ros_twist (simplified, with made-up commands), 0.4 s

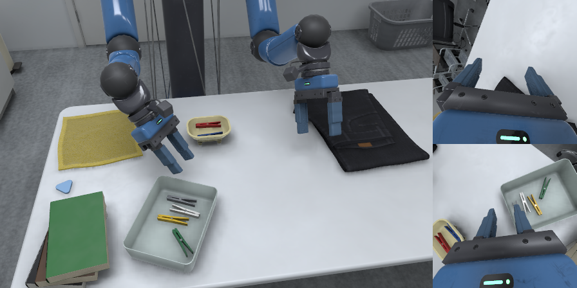R 724 -64 101, 38 50 -78, 80 -59 1, 39. L 699 262 139, 60 1 -80, -74 -37 -56, 94. Camera 1281 -63 692, -71 10 -70, 14 99 0

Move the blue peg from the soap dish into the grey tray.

right_twist: {linear: {x: -0.171, y: 0.036, z: 0.003}, angular: {x: -0.01, y: 0.03, z: 0.67}}
right_gripper: {position: 0.039}
left_twist: {linear: {x: 0.000, y: 0.000, z: 0.000}, angular: {x: 0.00, y: 0.00, z: 0.00}}
left_gripper: {position: 0.094}
